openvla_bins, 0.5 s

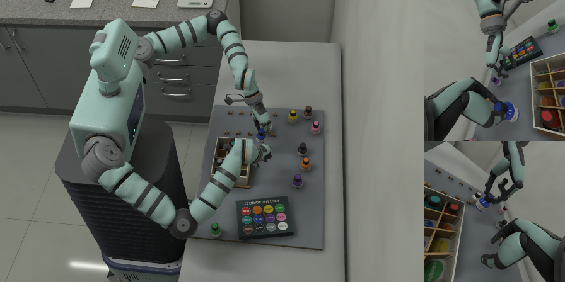R 172 75 1676, 8 61 79, 73 -58 37, 16, tips 13 19 105, 13 59 106, 6 37 61. L 176 -36 1717, 10 61 78, -60 -59 54, 9, tips 13 -24 104, 13 -53 106, 6 -38 53. Base. Camera 1482, -9 -62 -78

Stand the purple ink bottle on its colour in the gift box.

210 143 106 129 139 143 51 128 128 128 128 128 128 128 128 128 52 152 122 128 128 128 0 128 128 128 128 128 128 128 128 128 128 128 128
